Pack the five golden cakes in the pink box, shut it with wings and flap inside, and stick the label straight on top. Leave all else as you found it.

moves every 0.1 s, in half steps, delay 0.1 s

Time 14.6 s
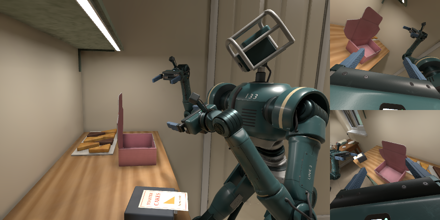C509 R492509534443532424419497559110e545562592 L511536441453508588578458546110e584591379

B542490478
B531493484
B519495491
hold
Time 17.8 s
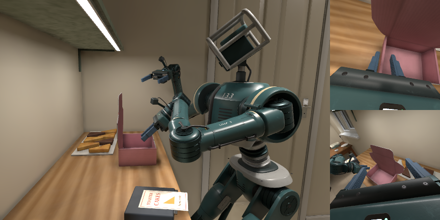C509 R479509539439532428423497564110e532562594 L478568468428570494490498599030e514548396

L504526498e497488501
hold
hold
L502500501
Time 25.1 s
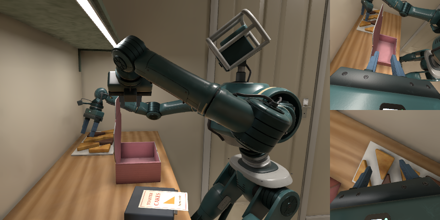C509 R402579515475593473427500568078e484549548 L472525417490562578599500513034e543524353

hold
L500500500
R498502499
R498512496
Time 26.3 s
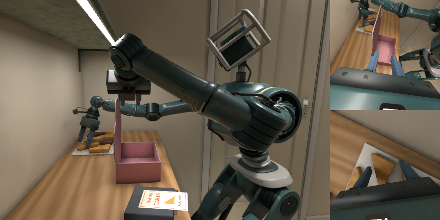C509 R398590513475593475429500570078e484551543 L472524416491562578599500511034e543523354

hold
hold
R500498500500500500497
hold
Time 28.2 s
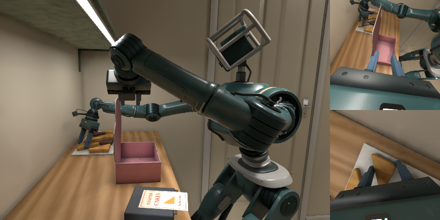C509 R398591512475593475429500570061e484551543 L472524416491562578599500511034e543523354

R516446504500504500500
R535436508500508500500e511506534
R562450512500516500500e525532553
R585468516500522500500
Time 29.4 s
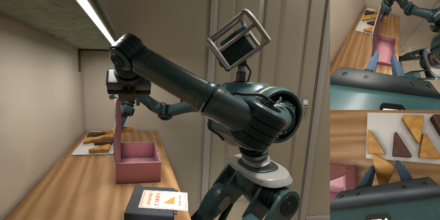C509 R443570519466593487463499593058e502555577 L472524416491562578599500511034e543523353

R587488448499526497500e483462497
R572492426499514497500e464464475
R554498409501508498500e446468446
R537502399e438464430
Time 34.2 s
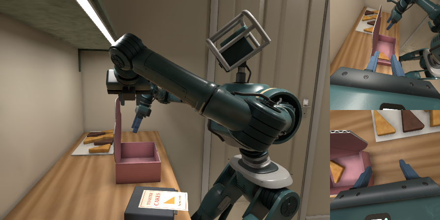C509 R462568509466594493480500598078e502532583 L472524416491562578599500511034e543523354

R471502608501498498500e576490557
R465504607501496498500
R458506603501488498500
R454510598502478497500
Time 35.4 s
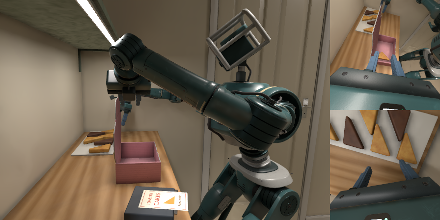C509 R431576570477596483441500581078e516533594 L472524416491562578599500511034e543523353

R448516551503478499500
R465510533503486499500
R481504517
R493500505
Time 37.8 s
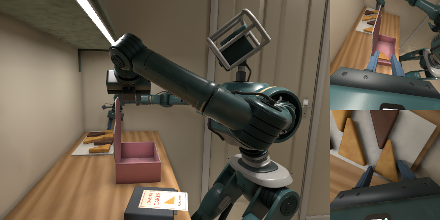C509 R419591581482597482429500570069e503538583 L472524416491562578599500511034e543523353

hold
R500500500500500500497
hold
R500500500500500500497
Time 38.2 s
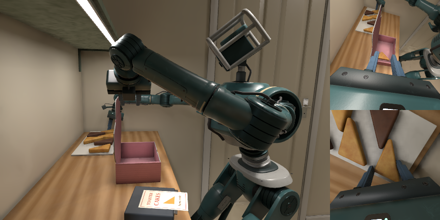C509 R419591581482597482429500570063e503538583 L472524416491562578599500511034e543523353

hold
R500498500
R500484500
R503466499
R511444488500500500497e511476513
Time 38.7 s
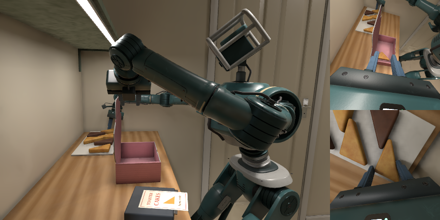C509 R419589581482597482429500570061e503538583 L472524416491562578599500511034e543523353

R524436474e524474523
R543450449500502500500
R559472428
R567482418498504499500
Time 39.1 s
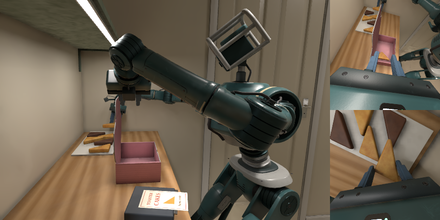C509 R425578573481597482429499571060e508533588 L472524416491562578599500511034e543523353

R570482418498504499497
R570484418501504498500
R569484415
R569484415498504499500
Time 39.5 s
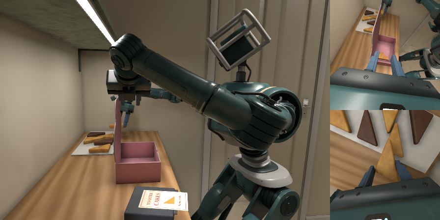C509 R439574555481597483431499573059e517533594 L472524416491562578599500511034e543523353

R569484415498504499500
R569482415
R567482414498502499497
R564484412498504499500
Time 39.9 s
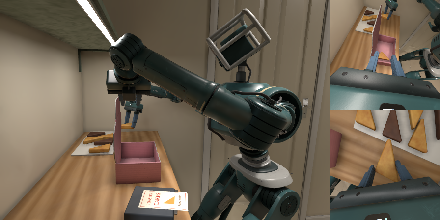C509 R453571537480597483433499574058e519532595 L472524416491562578599500511034e543523353

R560488410e467496481
R553490406501504498500e454496472
R547492405501506498500e441498458
R537496406498514499500e436498450
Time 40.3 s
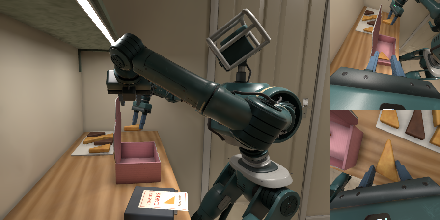C509 R465568518480597484436499576057e513531592 L472524416491562578599500511034e543523353

R529498408498524499500
R521500411500532500500
R516502410500536500497
R511506407497538501500
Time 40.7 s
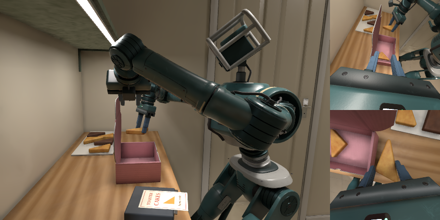C509 R471568498478597488451499587056e499531579 L472524416491562578599500511034e543523353

R507508407497538501500
R502510407500536500500
R499508412500534500500
R498508430500526500500
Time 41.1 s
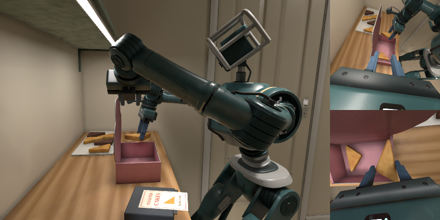C509 R472570478475597494475500597055e485531558 L472524416491562578599500511034e543523353

R499504453499518502500
R501502478
hold
R500500500498500499500
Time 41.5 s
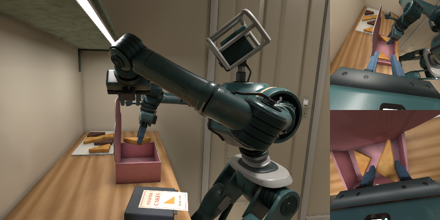C509 R472571470474597497487499599055e481531545 L472524416491562578599500511034e543523353

hold
R497502501
R497516501
R496534500500500500497
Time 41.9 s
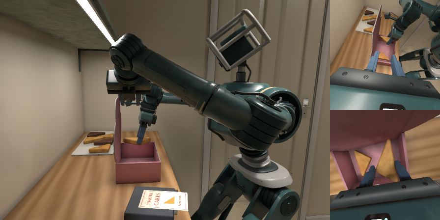C509 R472571470474597496487500599055e481531545 L472524416491562578599500511034e543523353

R497556498
R495572497e502528504
R495572497
R494560499
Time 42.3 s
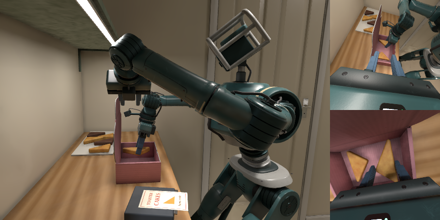C509 R471584469475597497487500599054e482536546 L472524416491562578599500511034e543523353

R498546499
R500530500500502500518
R500514500
R500504500500500500500
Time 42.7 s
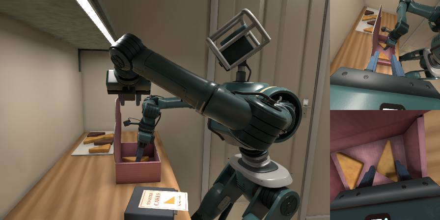C509 R470592469475597497487500599062e482541546 L472524416491562578599500511034e543523353

R500500500
R500496500
R503484499
R503466499
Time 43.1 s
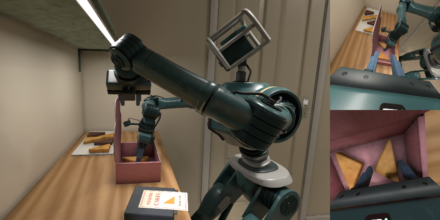C509 R470592469475597497487500599072e482541546 L472524416491562578599500511034e543523353

R504442500
R504424505500498500506
R503420515499496502500
R496428532499492506500
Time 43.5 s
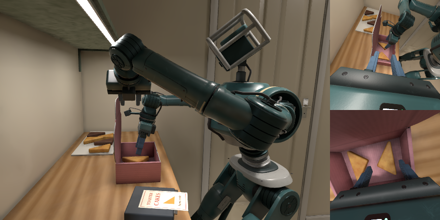C509 R471579470474597496486500599078e482536546 L472524416491562578599500511034e543523353

R486450557496482511500
R475470576492474514500
R467482587491470516500
R459488589491470516500
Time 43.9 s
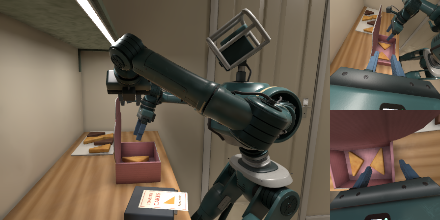C509 R468569483467594488472503596078e486531560 L472524416491562578599500511034e543523353

R447496585493472517500
R436502581494474515500
R425506575493478512500e561500562
R419510569494482510500
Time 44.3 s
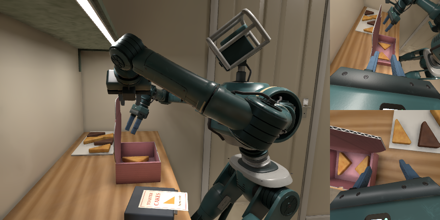C509 R456568501461589476453503588078e501533581 L472524416491562578599500511034e543523353

R415512565495484509500
R413516564496486507500
R414518559495486509500
R412518558495486509500
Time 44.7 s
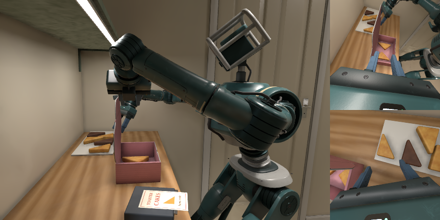C509 R438571515459585468443504582078e509534588 L472524416491562578599500511034e543523353

R410518557497486510500
R411518555497488510500
R411518555495488509500
R411518555496486507500
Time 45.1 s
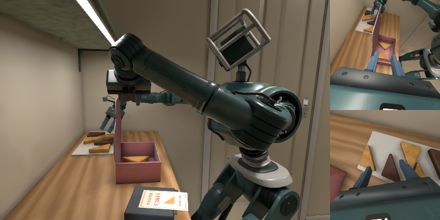C509 R419576528457582461435502576078e508536587 L472524416491562578599500511034e543523353

R415516553498486508500
R422516548498488508500
R441512535497492505500
R459508523498494503500
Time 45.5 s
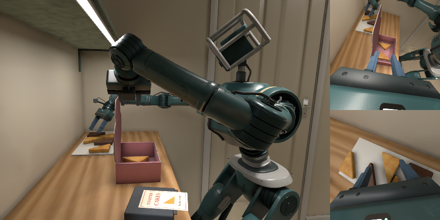C509 R403579539457579455429501570078e500539580 L472524416491562578599500511034e543523353

R481502510
hold
R500500500
hold
R498504499
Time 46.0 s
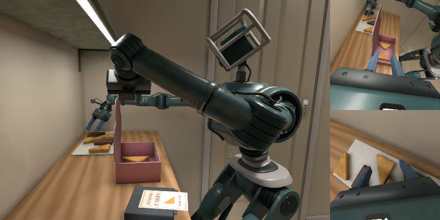C509 R399580541457578454427500569078e497540575 L472524416491562578599500511034e543523353

R498516496500502500500
R494530494
R492536491500502500500
R490534490
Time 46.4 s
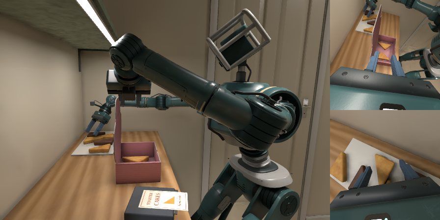C509 R398584540457578455428500569078e496541575 L472524416491562578599500511034e543523353

R490532490500502500500
R488524489
R492514493
hold
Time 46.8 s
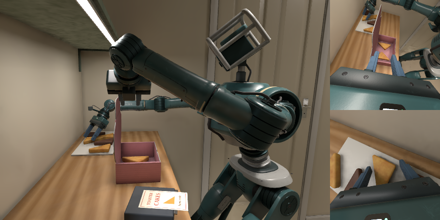C509 R396590538456578455429500570078e494544571 L472524416491562578599500511034e543523353

R500500500
R500500500500500500497
hold
R500500500500500500497
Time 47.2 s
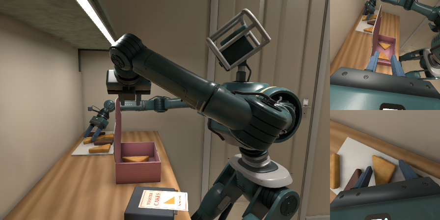C509 R396590538456578455429500570075e494544571 L472524416491562578599500511034e543523353

hold
R500500500500500500497
R500500500
R500500500500500500497
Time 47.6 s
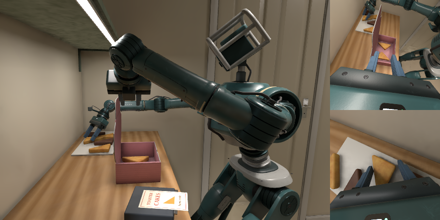C509 R396590538456578455429500570069e494544571 L472524416491562578599500511034e543523353

hold
R500500500500500500497
hold
R500500500500500500497
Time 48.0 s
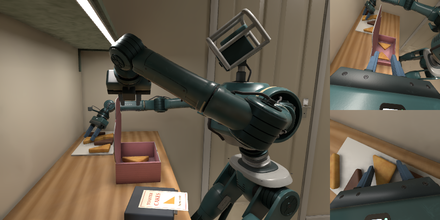C509 R396590538456578455429500570063e494544571 L472524416491562578599500511034e543523353

hold
R500496500
R500482500
R503464499
R518446496500500500497
R539436492502502501500e527466545
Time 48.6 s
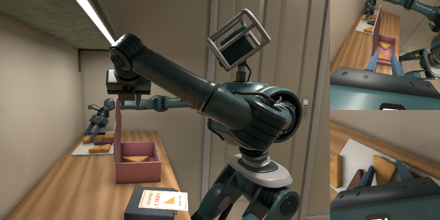C509 R396587538456578455429500570061e494543572 L472524416491562578599500511034e543523353

R568446486502504501500e549472564
R595466478500504500500e569482573
R607478473498504499500e572484568
R609478474498504499497
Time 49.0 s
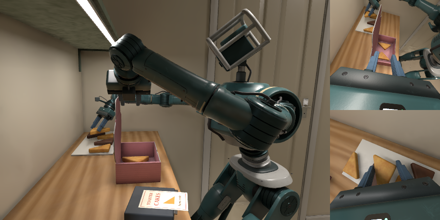C509 R409576535455578457430499572060e504538584 L472524416491562578599500511034e543523353

R609478474501504498500
R608478472501504498500
R605478465498504499500
R602480459498504499500
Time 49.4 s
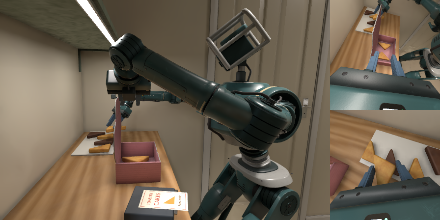C509 R432571529453578458433499574059e518534595 L472524416491562578599500511034e543523353

R593484445501506498500
R586486434501508498497
R572490421500514500500
R559494412500522500500
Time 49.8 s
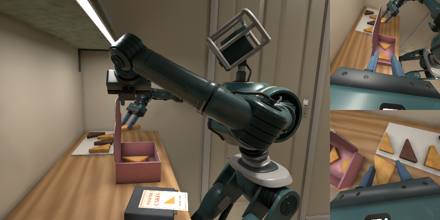C509 R449567519452578460436499577058e524532598 L472524416491562578599500511034e543523353

R544498403500526500500
R533500397498526499500e391512420
R523504394498524499500
R516506394500524500500
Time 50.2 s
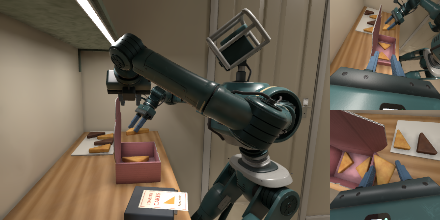C509 R462566497445578469451500587057e507535587 L472524416491562578599500511034e543523353

R513508392500524500500
R514506391500524500497
R516506392498522499500e440500355
R516506392498522499500
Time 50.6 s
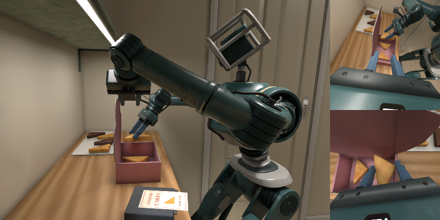C509 R465568475441578479467499594056e486538559 L472524416491562578599500511034e543523353

R513506397500522500500e472482362
R513506404500520500500e486460375
R512504426500514500500e495454407
R509502452500510500500e501470441
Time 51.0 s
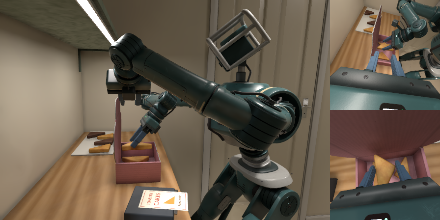C509 R467569453438578489482500598055e479533530 L472524416491562578599500511034e543523353

R504502477
hold
R501500498
hold
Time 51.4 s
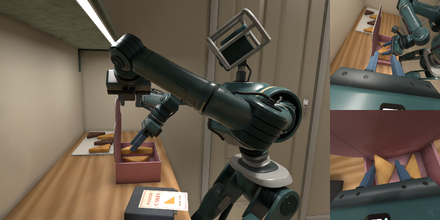C509 R468569446438578492487499599055e480530521 L472524416491562578599500511034e543523353

R500502500
R497512501500500500497
R497526501
R496544500
R496556500
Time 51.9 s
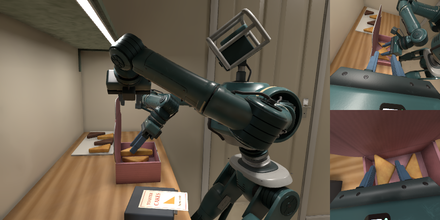C509 R468572446438578492487499599055e480531521 L472524416491562578599500511034e543523353

R497554501
R498542499
R498530499
R500522500498500499518
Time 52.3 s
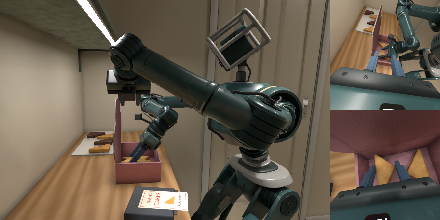C509 R467583446438578492487499599054e480537522 L472524416491562578599500511034e543523353

R500512500
hold
hold
R500496500
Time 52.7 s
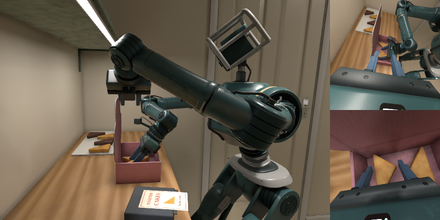C509 R467586446438578492487500599072e480538522 L472524416491562578599500511034e543523353

R502484501
R503466502
R506444506
R503432515502500501506
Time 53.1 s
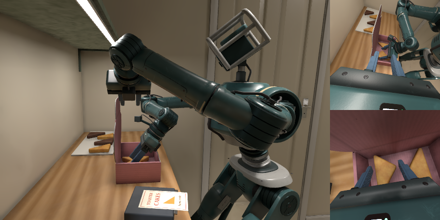C509 R468582446438578492487500599072e480537522 L472524416491562578599500511034e543523353

R493440544502498501500
R484458573500496500500
R476480595
R472490602500496500500e514492616
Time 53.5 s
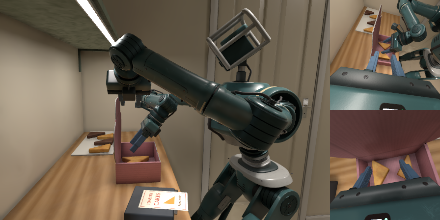C509 R467570455438578491485500599078e479531531 L472524416491562578599500511034e543523353

R472494602e527492619
R472492602499496502500e538494616
R472494602
R471494601500496500500
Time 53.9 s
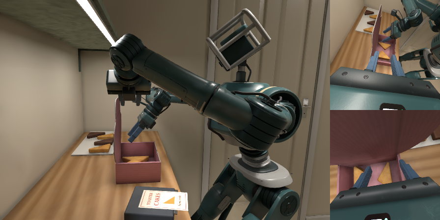C509 R461568476438578489483500598078e485530556 L472525416491562578599500511034e543523353

R472496602
R472496602500496500500
R469496600
R467500599500496500500
